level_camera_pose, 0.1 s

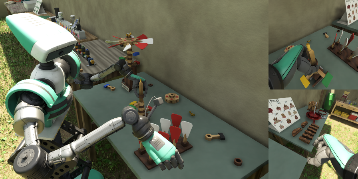R 113 585 563, 33 91 25, 60 0 -80, 32, tips 15 14 124, 16 79 126, 6 43 74, -10 40 66, -21 39 60. L 24 697 1200, 10 87 -48, -97 -1 -22, 18, tips 16 -23 124, 16 -67 125, 7 -45 62, -10 -43 56, -22 -42 51. Base. Camera 1629, -1 48 88, 100 3 0
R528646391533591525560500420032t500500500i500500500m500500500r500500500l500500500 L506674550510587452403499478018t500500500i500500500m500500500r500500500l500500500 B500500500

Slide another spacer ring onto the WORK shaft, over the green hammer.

Ri500501500 L506680550511587452403499477003t500489498i501510498m500501500l501500501
